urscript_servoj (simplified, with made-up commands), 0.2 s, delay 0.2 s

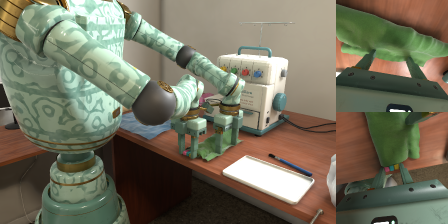R joints 64 4 -91 89 89 -105 64, 371 49 17, 1 -1 -100, 83 -55 2, 39. L joints 66 26 -83 82 92 -95 52, 496 133 13, 0 0 -100, 55 84 0, 85. Torso joints 317. Base. Camera 459 -761 416, -18 93 -31, 98 19 0
right: servoj([1.1134, 0.0654, -1.5923, 1.5542, 1.5456, -1.8393, 1.1095])
right: rq_move(164)
left: servoj([1.1596, 0.4590, -1.4427, 1.4385, 1.6012, -1.6648, 0.9117])
left: rq_move(57)
set_torso([0.317])
set_base([0.000, 0.000, 0.0000])

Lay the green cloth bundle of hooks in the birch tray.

right: servoj([1.1105, 0.0554, -1.5973, 1.5556, 1.5439, -1.8416, 1.1218])
right: rq_move(173)
left: servoj([1.1584, 0.4559, -1.4428, 1.4309, 1.6018, -1.6639, 0.9080])
